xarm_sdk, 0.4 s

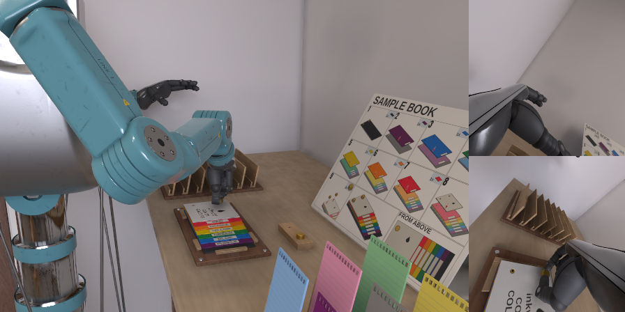R 380 -31 27, 0 0 -100, 52 86 -1, 4, tips 18 33 106, 19 60 107, 7 44 63. L 347 293 241, 54 -84 -6, -80 -49 -34, 96, tips 15 12 123, 21 -106 124, 4 -106 125. Base. Camera 151 -943 384, 27 93 -25, 96 -28 -1
right.set_servo_cartesian([380.4, -31.1, 26.9, -179.7, -0.2, 148.9])
right.set_gripper_position(31)
right.move_thumb(17.9, 33.3, 105.9)
right.move_index(18.9, 59.5, 107.4)
right.move_middle(6.5, 44.3, 63.0)
left.set_servo_cartesian([346.8, 292.8, 240.6, -100.2, -69.9, -137.6])
left.set_gripper_position(850)
left.move_thumb(15.1, 11.9, 123.1)
left.move_index(21.2, -105.6, 124.3)
left.move_middle(4.1, -106.2, 125.3)
base.move(0.0, 0.0, 0.0)

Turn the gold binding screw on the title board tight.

right.set_servo_cartesian([378.9, -32.0, 26.8, -180.0, 0.1, 108.6])
right.set_gripper_position(0)
right.move_thumb(18.9, 39.2, 102.9)
right.move_index(19.9, 52.5, 104.2)
right.move_middle(6.6, 44.7, 62.7)
base.move(-0.2, -0.1, 0.0)
